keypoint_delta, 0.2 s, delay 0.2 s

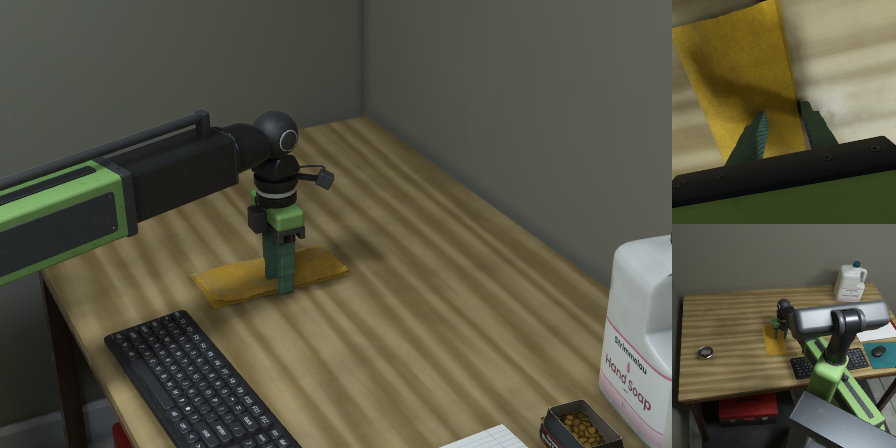R -104 934 1577, -1 100 0, 45 0 -89, 43. Camera 948, -1 47 88, 100 1 0

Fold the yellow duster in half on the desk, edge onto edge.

R497500506506500486493500512
